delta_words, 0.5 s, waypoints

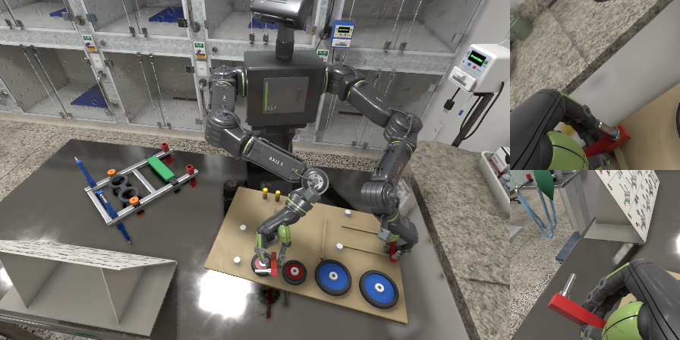R 50 601 306, 1 70 -71, -99 8 7, 8, tips 14 33 124, 23 56 125, 5 57 125, -10 43 56, -22 42 51. L 415 698 398, 0 100 0, -97 0 26, 9, tips 16 -35 124, 23 -59 125, 7 -58 125, -10 -40 60, -21 -39 54. Base. Camera 725, 1 69 73, 100 -1 0

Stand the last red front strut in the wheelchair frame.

R right 1 up 8 near 3 tipnear 2 close 8t504526489i497485493m500488494r500499500l501500500 L up 13 near 1 tipaway 0 close 9t501482494i499509497m499510496r499498497l500499498 B500500500
